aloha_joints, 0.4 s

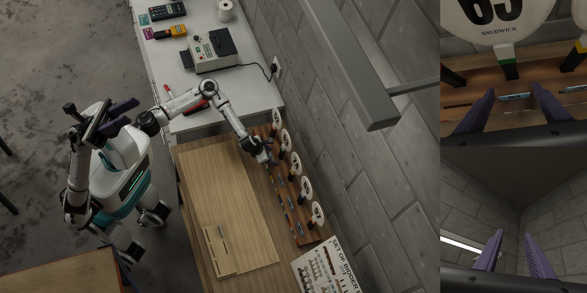R joints 162 6 -63 36 41 -41 -140, 314 -107 1121, 63 13 77, 21 -98 0, 42. L joints 105 65 -122 94 57 -65 -93, 562 517 75, 40 42 -81, 72 -69 0, 76. Torso joints 344. Base. Camera 765 -546 2058, -20 44 -88, 87 48 4
[1.840, 1.140, -2.128, 1.642, 1.002, -1.139, -1.624, 0.59, 2.828, 0.104, -1.100, 0.622, 0.712, -0.711, -2.445, 0.33, 0.344, 0.000, 0.000, 0.000]

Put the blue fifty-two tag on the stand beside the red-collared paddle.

[1.922, 1.110, -2.099, 1.765, 1.059, -1.291, -1.569, 0.59, 2.825, 0.109, -1.100, 0.632, 0.709, -0.714, -2.439, 0.33, 0.345, 0.000, 0.000, 0.000]
